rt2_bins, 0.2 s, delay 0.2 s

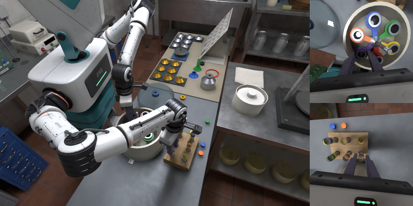R 498 -157 966, 0 0 -100, -34 -94 0, 31. L 275 -47 1000, 0 0 -100, 35 -94 0, 46. Base. Camera 537 -521 1654, -19 65 -73, 97 23 -4

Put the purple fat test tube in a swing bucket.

0 128 128 128 128 128 128 224 128 129 135 128 128 128 163 128 128 128
